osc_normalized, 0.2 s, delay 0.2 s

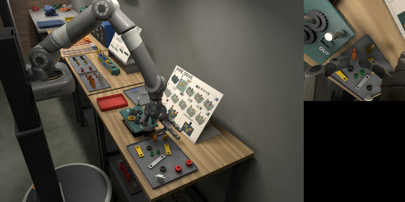R 480 -360 69, 1 0 -100, 73 -68 1, 23, tips 0 -24 158, 30 125 157, 0 22 160, -30 124 158. Base. Camera -6 -1231 863, 40 75 -52, 89 -47 1

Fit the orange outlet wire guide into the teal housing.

[0.005, 0.008, -0.077, 0.000, 0.000, 0.000, 0.77, 0.000, 0.015, -0.010, 0.000, 0.000, 0.000, 0.000, -0.026, -0.012, 0.000, -0.009, 0.008, 0.000, 0.000, 0.000]
